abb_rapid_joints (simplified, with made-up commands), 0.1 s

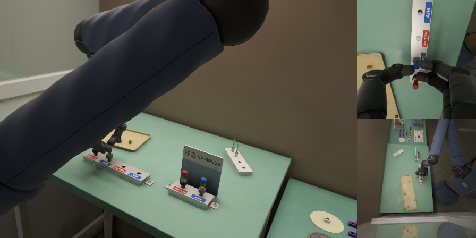R joints 15 130 -6 134 -69 34 0, 423 -527 64, 1 0 -100, -69 72 -1, 5, tips 0 -16 158, 15 15 160, -15 10 158. Torso joints 433. Base. Camera -394 -479 501, 88 -30 -37, -28 -95 9
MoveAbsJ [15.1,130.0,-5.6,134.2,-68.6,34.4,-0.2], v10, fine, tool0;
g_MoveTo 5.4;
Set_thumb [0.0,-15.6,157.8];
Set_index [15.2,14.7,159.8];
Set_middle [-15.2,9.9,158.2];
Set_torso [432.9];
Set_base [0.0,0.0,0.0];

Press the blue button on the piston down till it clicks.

MoveAbsJ [15.1,129.9,-5.6,134.3,-68.6,34.4,-0.1], v10, fine, tool0;
g_MoveTo 0.0;
Set_thumb [0.0,-12.8,156.0];
Set_index [15.2,9.9,157.8];
Set_middle [-15.2,10.2,158.3];
